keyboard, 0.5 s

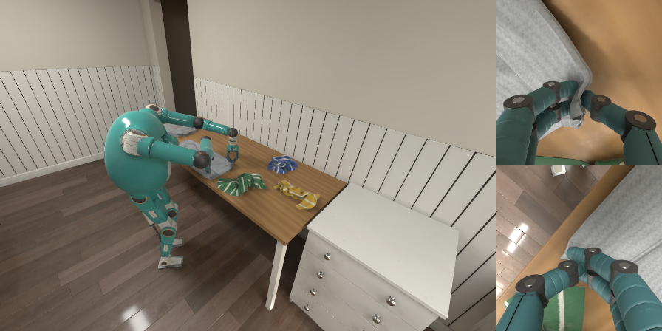R -245 812 1215, 1 100 -1, -1 1 100, 0, tips 0 3 142, 12 -5 143, -12 -3 144. L -82 815 1387, 0 100 0, 100 0 1, 0, tips 0 8 143, 12 -8 144, -12 -8 144. Base. Camera 1666, 2 52 85, 100 -5 0

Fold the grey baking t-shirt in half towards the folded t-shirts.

R> r3 w1 thumb 0 -30 19 index 0 27 14 middle 0 27 14 L> r4
